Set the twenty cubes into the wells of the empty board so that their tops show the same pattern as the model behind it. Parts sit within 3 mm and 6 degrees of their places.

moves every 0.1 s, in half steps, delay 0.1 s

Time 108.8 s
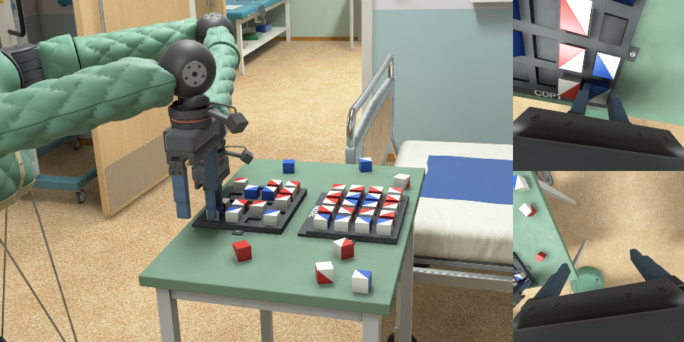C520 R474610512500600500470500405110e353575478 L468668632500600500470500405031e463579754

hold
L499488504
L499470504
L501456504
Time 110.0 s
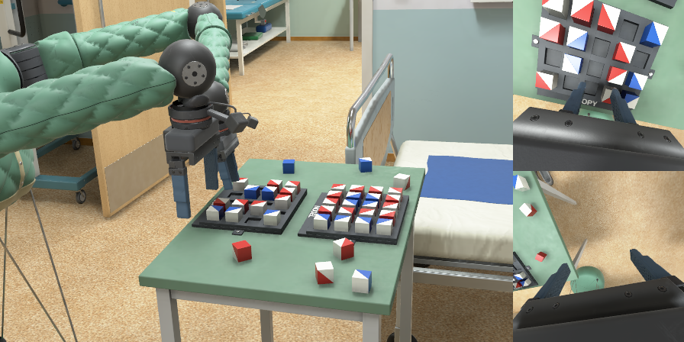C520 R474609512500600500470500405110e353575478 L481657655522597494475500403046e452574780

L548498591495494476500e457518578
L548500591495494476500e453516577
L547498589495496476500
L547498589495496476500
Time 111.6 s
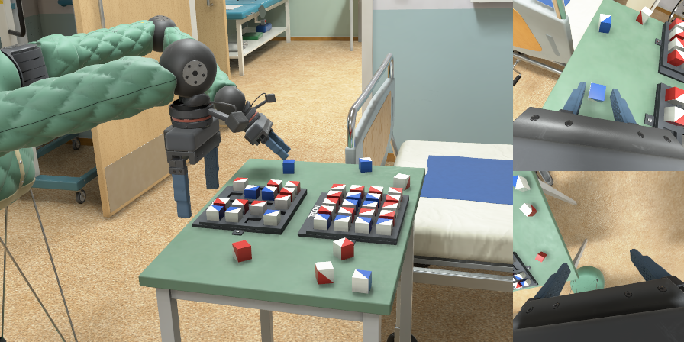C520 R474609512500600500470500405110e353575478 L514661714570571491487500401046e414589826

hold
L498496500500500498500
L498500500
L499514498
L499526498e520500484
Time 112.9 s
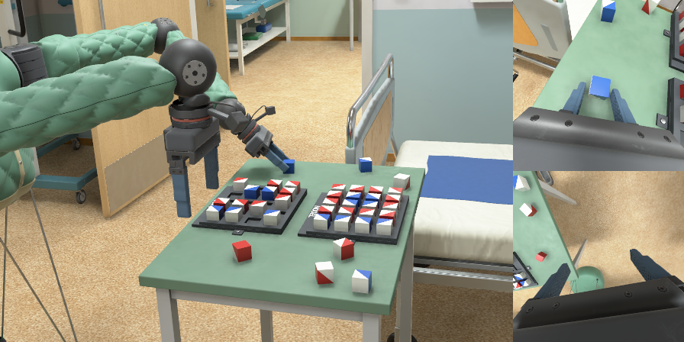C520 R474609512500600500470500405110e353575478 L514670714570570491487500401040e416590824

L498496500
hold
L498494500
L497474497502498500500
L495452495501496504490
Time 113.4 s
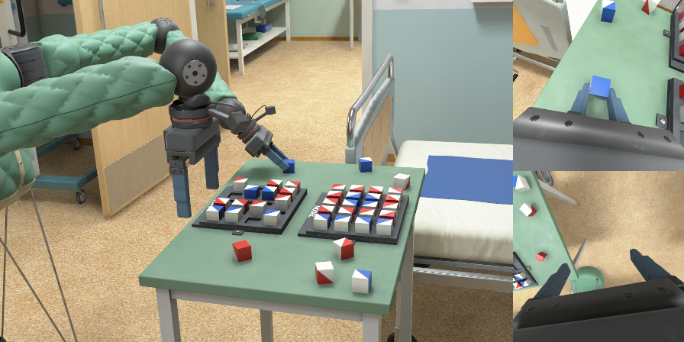C520 R474609512500600500470500405110e353575478 L514668714570571491487500401031e416590824

L493434486501490513500
L489428477502482519500e538466468
L485444468500478525500e552460455
L482464463500476527500e557468448
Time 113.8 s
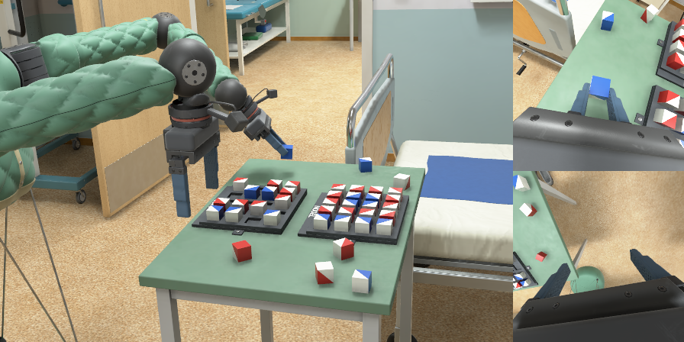C520 R474609512500600500470500405110e353575478 L512656710561579499499500400031e421584820

L482480461499474529500
L480492461499476529500
L480496461496476528500
L480498462494476527500
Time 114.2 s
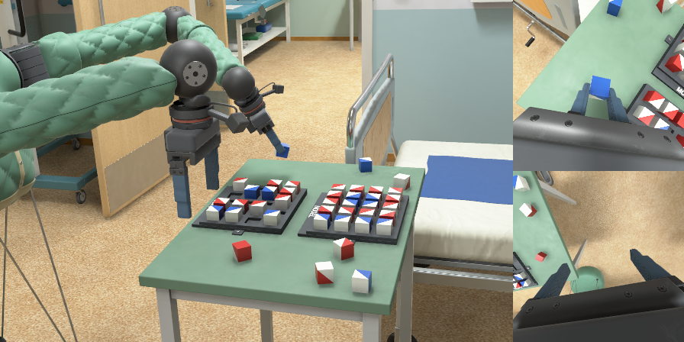C520 R474610512500600500470500405110e353575478 L509654702543590507517500401031e431580810

L480496461494476527500
L482496463494476525500e543490448
L480496461492476525500e538490453
L480496461490476526500
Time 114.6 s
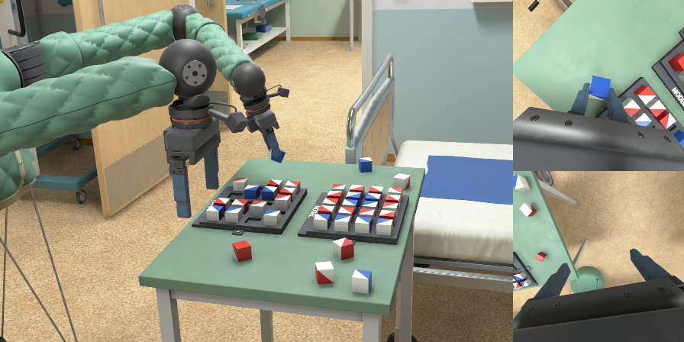C520 R474609512500600500470500405110e353575478 L505654693523597508535500406031e438577802

L480498462488476526500
L482496463488476526500
L481498465486476524500
L482496463487476522500
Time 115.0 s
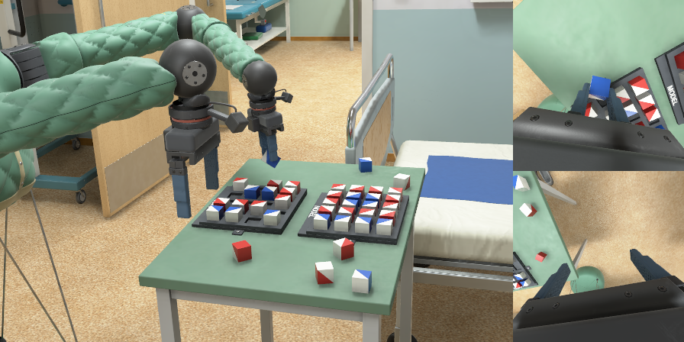C520 R474609512500600500470500405110e353575478 L501654685503600502551500414031e443579796

L482498463484476523500
L482498461482476523500
L482496463481476520500e515516481
L480498464481476520500e512514484
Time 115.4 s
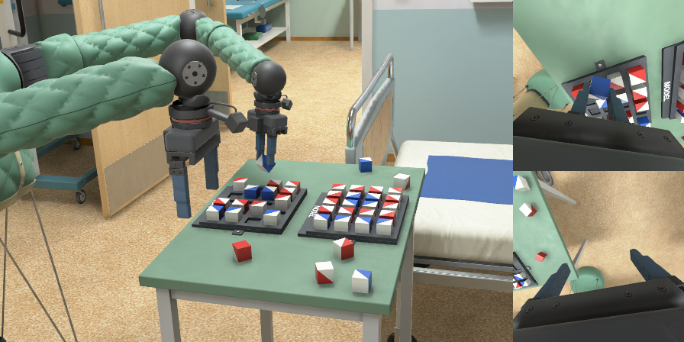C520 R474609512500600500470500405110e353575478 L498654677488599489566500425031e445581794

L482496463481476520500
L482498463479476518500
L480496461477476517500
L480498462477474517500
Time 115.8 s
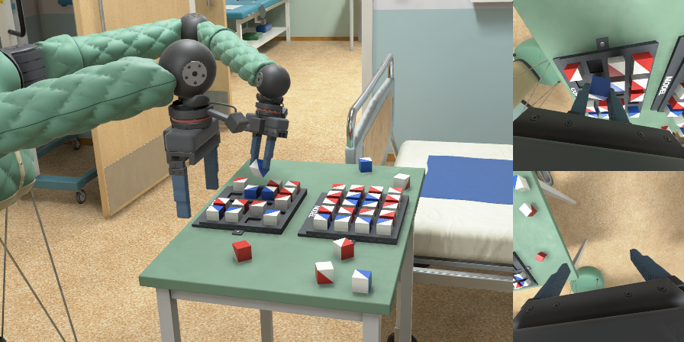C520 R474609512500600500470500405110e353575478 L494654668478593471578500438031e445585794

L482496463478474515500
L482498463476476515500
L480498462474476514500
L481500465474476513500
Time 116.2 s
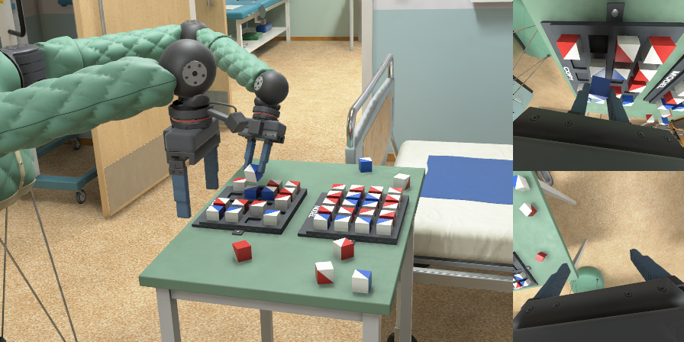C520 R474609512500600500470500405110e353575478 L490654660475584452589500454031e443591797

L482506463475476511500e497528503
L481518465475478509500
L484530472480482506500
L489534479489488504500
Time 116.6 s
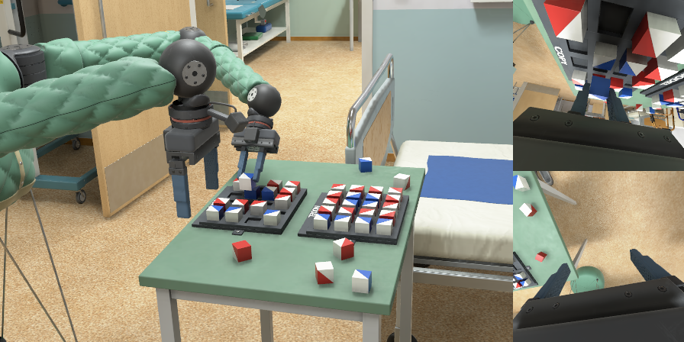C520 R474609512500600500470500405110e353575478 L487658653479573435595500468031e441597800

L493530488
L497524497498500500500
L498514501498500500500
L498506501
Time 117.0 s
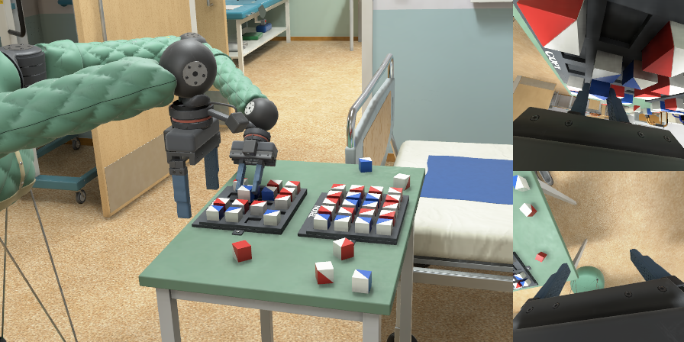C520 R474609512500600500470500405110e353575478 L486664651479571432596500471031e441600799

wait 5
L498498500
hold
hold
L498496500
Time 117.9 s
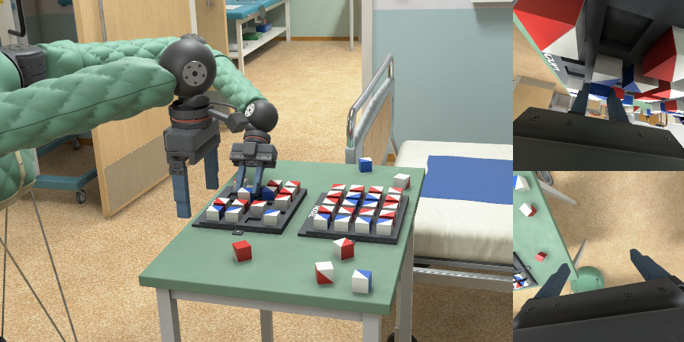C520 R474609512500600500470500405110e353575478 L486664651479571432596500471031e441600799

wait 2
L498500501
L498504501
L498508501
L500512502
L500510500
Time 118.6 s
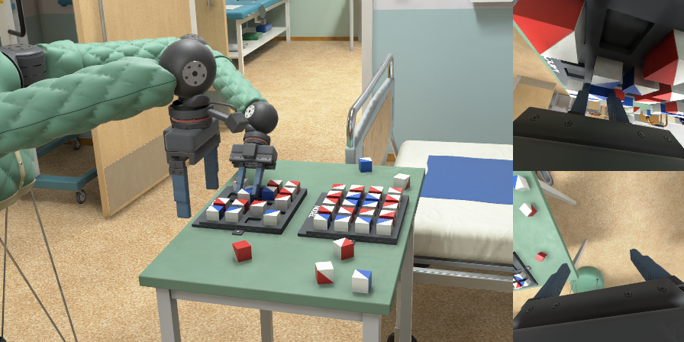C520 R474609512500600500470500405110e353575478 L486666651479571432596500471031e441601799

L498506500
hold
hold
hold
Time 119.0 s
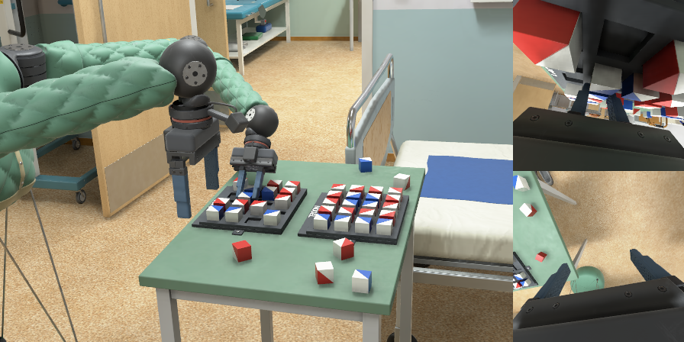C520 R474609512500600500470500405110e353575478 L486667651479571432596500471031e441602799

L498498500500500500510
L498498500500500500505
hold
hold
hold
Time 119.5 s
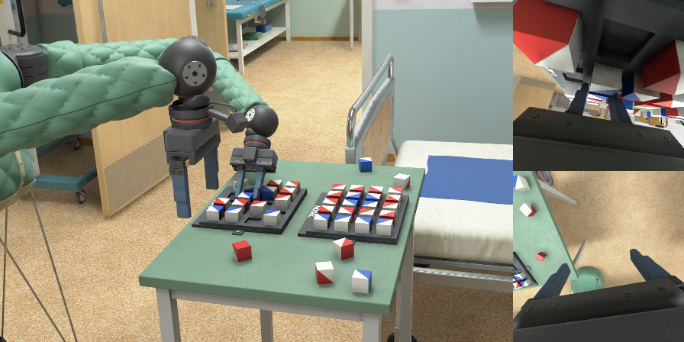C520 R474609512500600500470500405110e353575478 L486667651479571432596500471036e441602799

hold
L500488502
L500472502e509488490
L500458502
L503452505502500499500
L519458517509496498510
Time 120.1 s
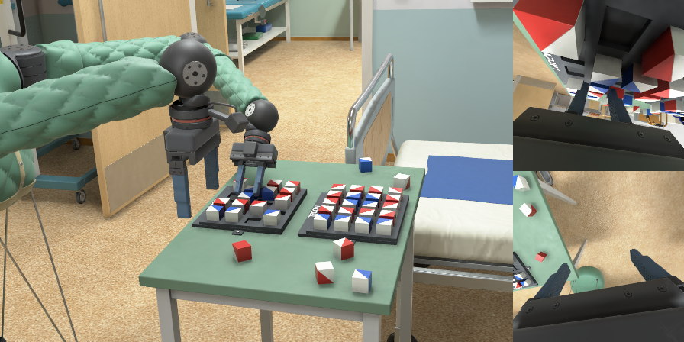C520 R474609512500600500470500405110e353575478 L487662651479571432596500471036e441598800

L544472533515492497500
L565484548520492494500
L577494557522490495500
L586496561524490493500e515476479
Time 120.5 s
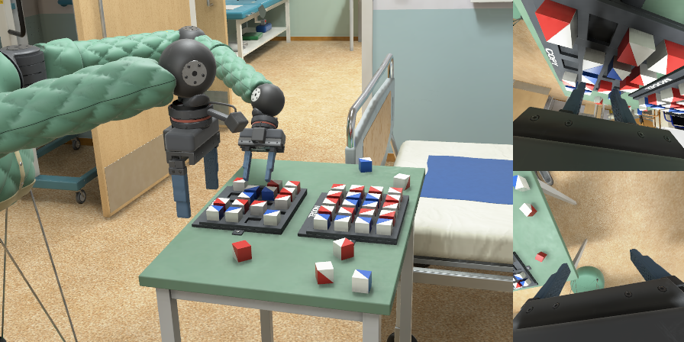C520 R474609512500600500470500405110e353575478 L497657659485579440597500476046e441593799

L588498564524490493500e518474475
L587496566524490495500e518480475
L583498565524488495500e521486470
L586496563524488495500e525486465
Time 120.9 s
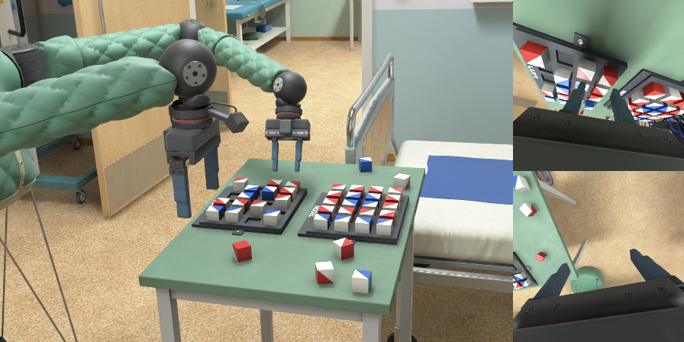C520 R474609512500600500470500405110e353575478 L516657673492588453599501483046e443587797

L586498563524490495500e528488459
L584496561523490497500e529484455
L586496563525490498500e533484448
L586496563526490496500e533492446
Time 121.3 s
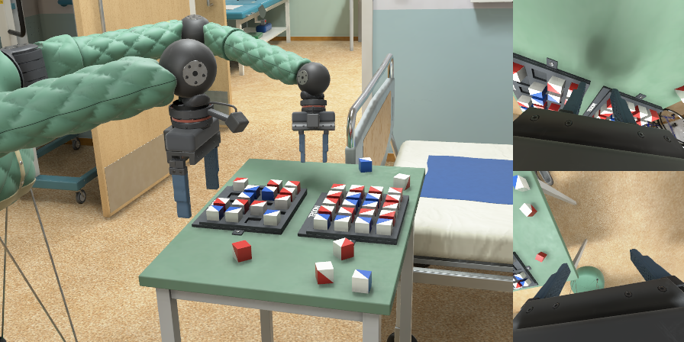C520 R474609512500600500470500405110e353575478 L535657686496595469600501491046e447583790

L588496564525490498500e537490437
L586504563523490497500
L586510563523488497500
L579518557523490499500
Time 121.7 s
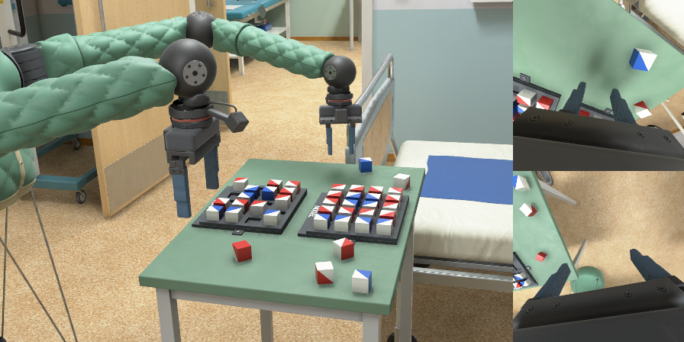C520 R474609512500600500470500405110e353575478 L555657700500599486600500499046e453582780

L567522548523492499500
L545520535517494498500e534514432
L524512520509496498500e524508450
L507502506504498499500e514512466
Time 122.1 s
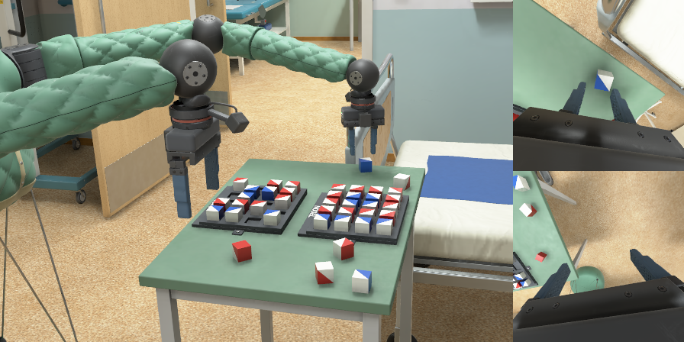C520 R474610512500600500470500405110e353575478 L568662710500600499600500505046e457582771

L500498502e513516472
Le510514476
hold
hold
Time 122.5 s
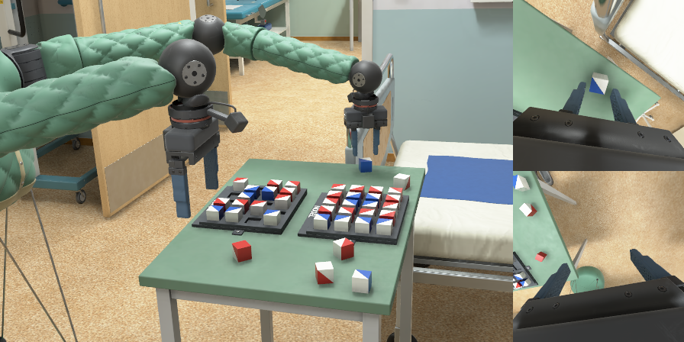C520 R474609512500600500470500405110e353575478 L568662710500600500600500506046e458582770

L498512500
L498526501
L498530501
L498526500
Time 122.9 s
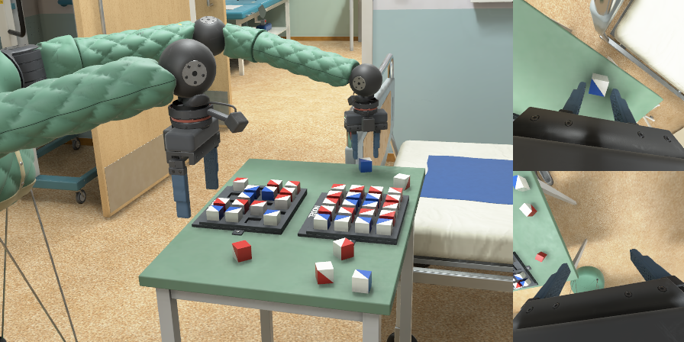C520 R474609512500600500470500405110e353575478 L568666710500600500600500505046e458585770

L498518500
L498506501
hold
L496496499498500500479
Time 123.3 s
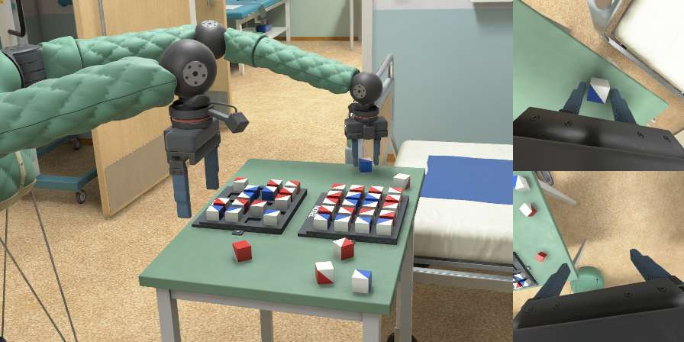C520 R474609512500600500470500405110e353575478 L568670710500600500600500505046e458586770

hold
hold
hold
L498494501
L496474499500502500500
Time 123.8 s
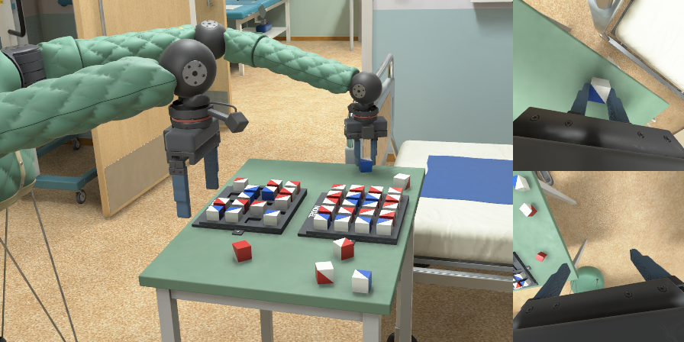C520 R474609512500600500470500405110e353575478 L568670710500600499600500505031e458586770

L493450496500506500490e506486483
L480434487500518498500e505472489
L469432476500528498500e501478496
L459448464500534500500e501486494
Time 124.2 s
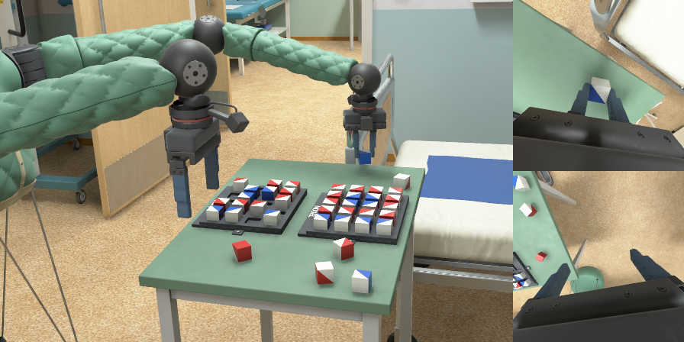C520 R474609512500600500470500405110e353575478 L566660708501600500600499496031e456580773

L452472458501536502500
L449488455501540502500
L448494457500540500500
L448496459498538500500
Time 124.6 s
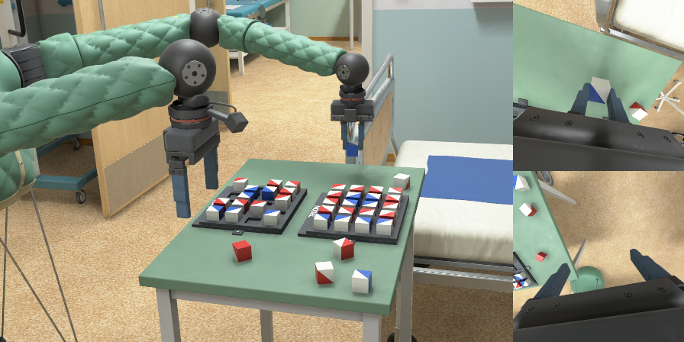C520 R474610512500600500470500405110e353575478 L556655699500600500595500469031e455578776

L446496457500538500500
L448496457500538500500e510500482
L450496458500538500500
L451496456500538502500
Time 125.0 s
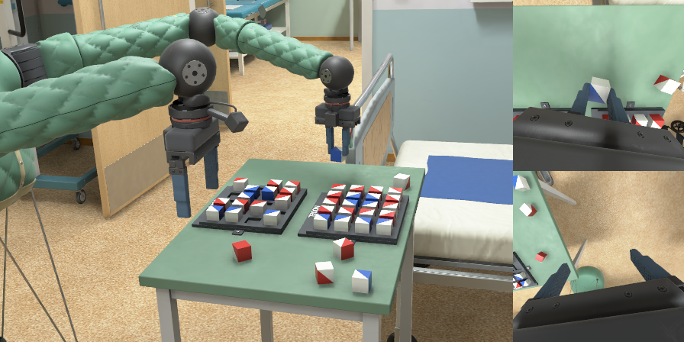C520 R474609512500600500470500405110e353575478 L545655690501600500582500443031e454576777

L448498457500538502500
L448498457500538500500
L448496457500538500500e508504483
L448496457500538500500e512498476
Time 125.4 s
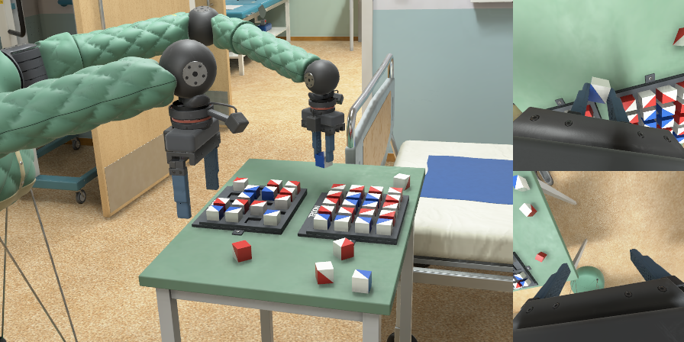C520 R474609512500600500470500405110e353575478 L535655680501600500563500422031e454577777

L448496457500538500500
L449498455500538502500
L450498458500538502500
L450498458500538500500
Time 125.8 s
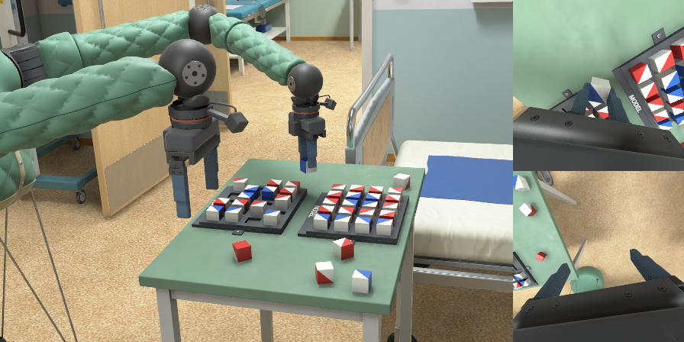C520 R474609512500600500470500405110e353575478 L524655670500600500538500408031e455576775

L448498457498540500500e512502474
L448496459498538500500
L448496459500538500500
L450498460502538500500
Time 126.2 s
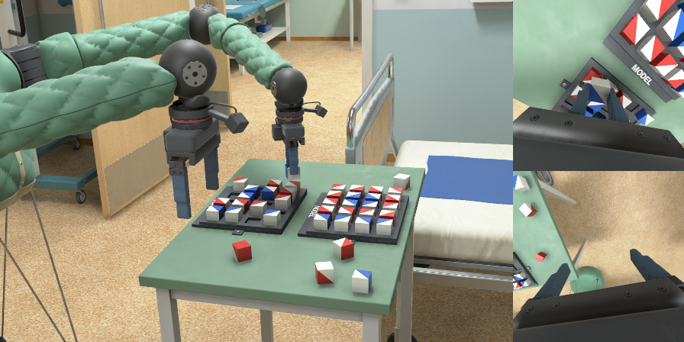C520 R474609512500600500470500405110e353575478 L513655661501600500510500400031e456575772

L450500458500536502500
L450508458500536502500e516510465
L454518460500536500500e517510463
L459526466500528500500e516516465
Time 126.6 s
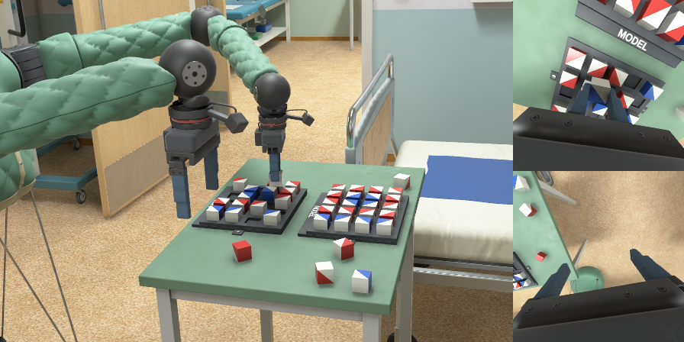C520 R474609512500600500470500405110e353575478 L503656652500600500482500402031e458576767

L471532477498518500500e512520474
L484530490
L492524498
L498514501500500500500
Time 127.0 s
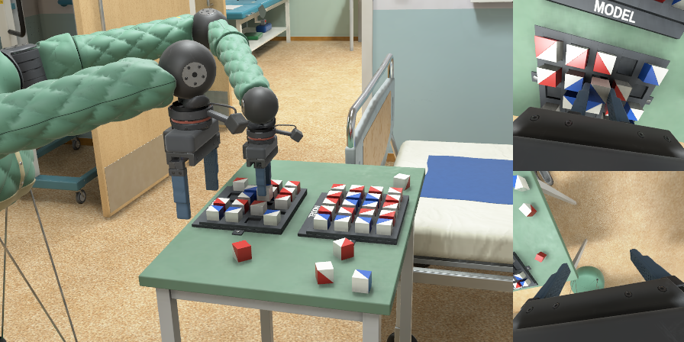C520 R474610512500600500470500405110e353575478 L498663647500600500471500404031e459578765

L500506502
hold
hold
hold
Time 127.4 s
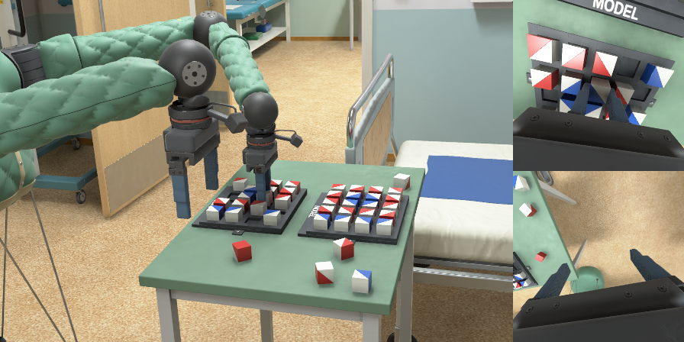C520 R474610512500600500470500405110e353575478 L498665647500600500471500404031e460579765

hold
hold
L499498504
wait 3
L497500503
L497502505
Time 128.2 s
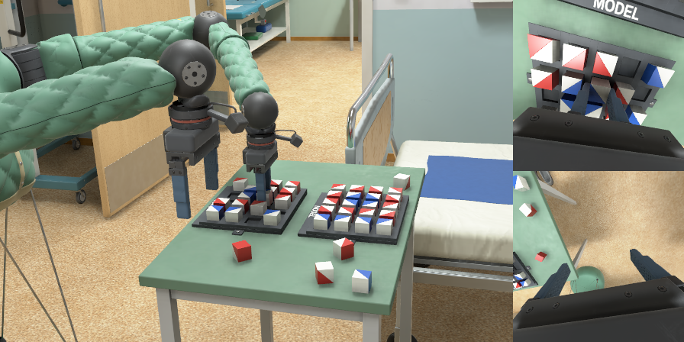C520 R474610512500600500470500405110e353575478 L498665647500600500471500404031e460579765

L499508506
L499512504
L500512502
L499510504
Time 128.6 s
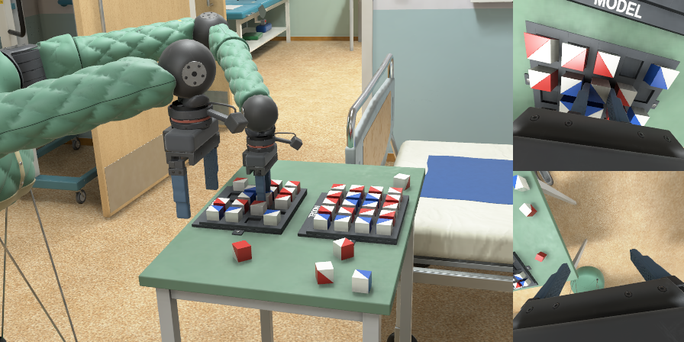C520 R473609512500600500470500405110e353575478 L498668648500600500471500404031e460580765

hold
hold
L497498503502500500510
L497498503502500500505
hold
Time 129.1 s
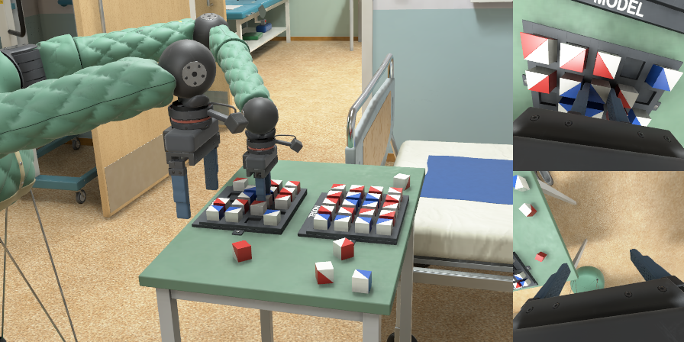C520 R474610512500600500470500405110e353575478 L497668648500600500470500404040e460581765

L500498502
hold
hold
L498494501
L498480501
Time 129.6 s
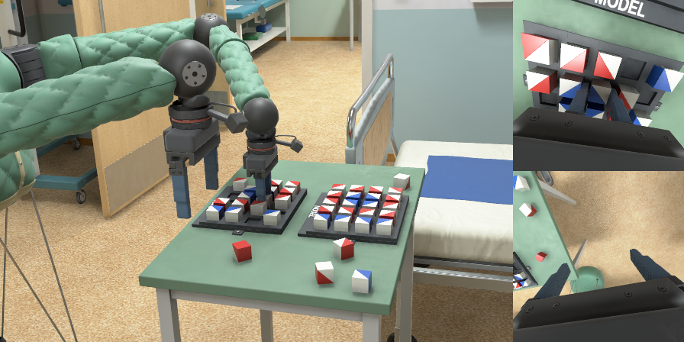C520 R474609512500600500470500405110e353575478 L498668648500600500471500404036e460581765

L500462502
L511452507497502495500
L526452512496504491510e497484503
L553464521495508485500e497490505
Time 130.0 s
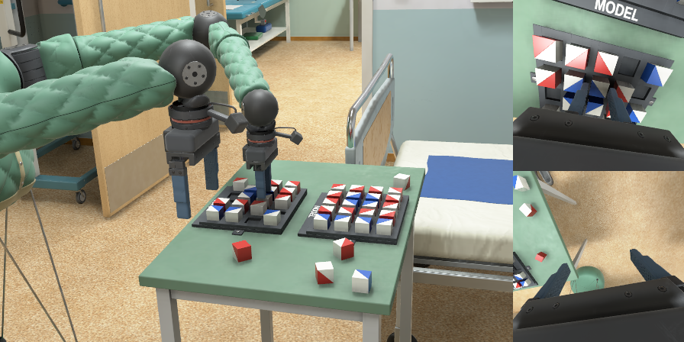C520 R474610512500600500470500405110e353575478 L499661648502600499470500405036e458577767

L578478526492510480500e495500511
L596490531491510477500e494510515
L605494535489510475500e498516510
L603498534489510475500e497524514
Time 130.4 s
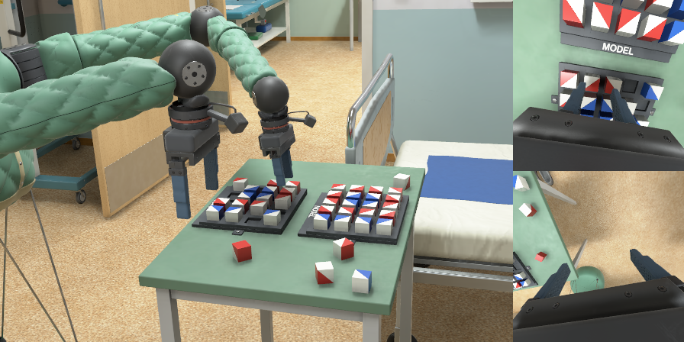C520 R474610512500600500470500405110e353575478 L517657654516598493463500407046e456577772

L603496534489510475500e497524512
L601498534489512475500e501526504
L603498534489512477500e501528502
L603498534487510476500e502526500
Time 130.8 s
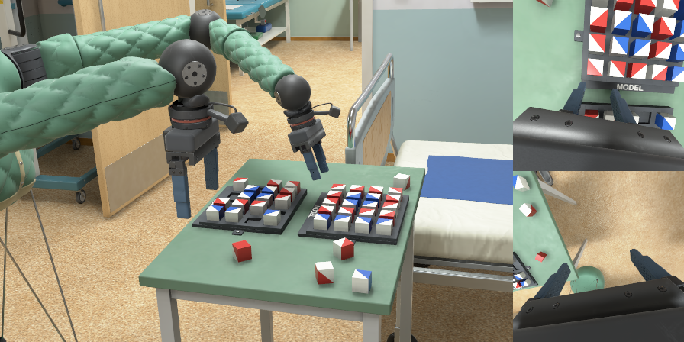C520 R474609512500600500470500405110e353575478 L539657661532593484455500411046e455581776

L605498535487510474500
L603498534487510476500
L601498534487510476500
L605504533485512476500e510544482
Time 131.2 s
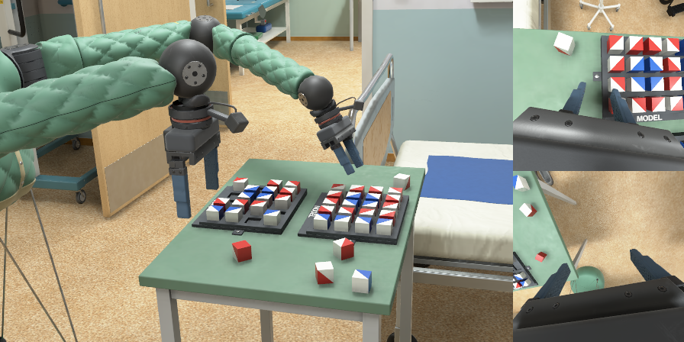C520 R474609512500600500470500405110e353575478 L562657668545585473448500414046e455587778

L599510531485512478500e514542475
L590514529487510478500
L571514523488508481500
L542512514491504488500
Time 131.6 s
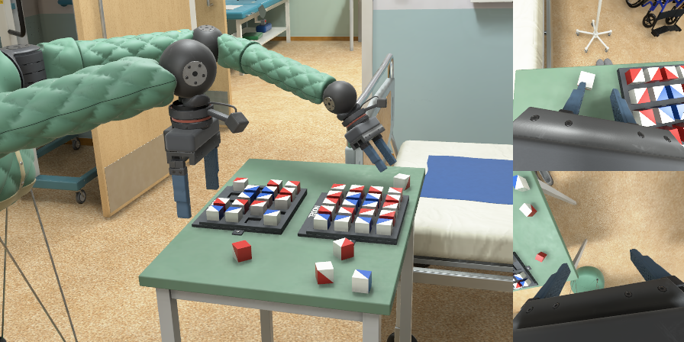C520 R474609512500600500470500405110e353575478 L582660674555574461441500419046e456594776

L517504506
L502498500499500498500
hold
hold
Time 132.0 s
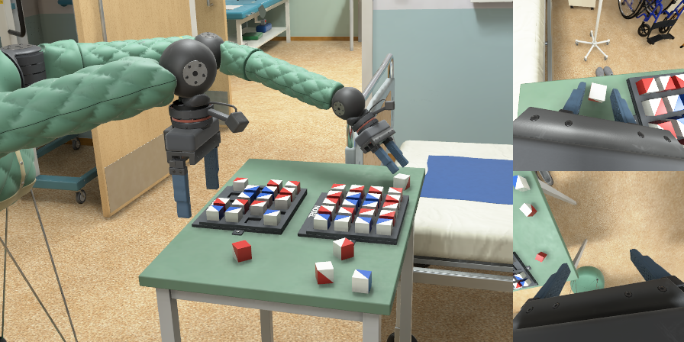C520 R474609512500600500470500405110e353575478 L587661676557571458440500420046e456596775

hold
L498498500
hold
L497496497
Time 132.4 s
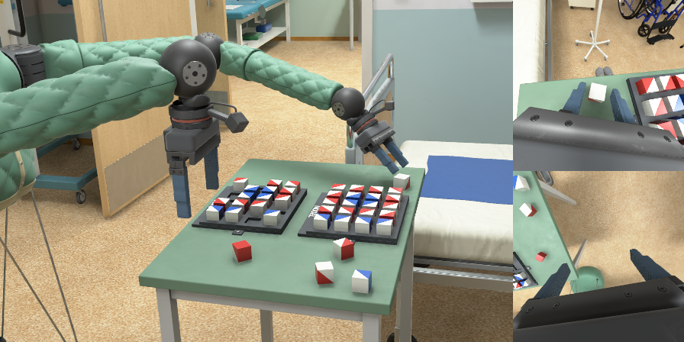C520 R474609512500600500470500405110e353575478 L587661676557571458441500420046e456596775

hold
hold
hold
L496512499
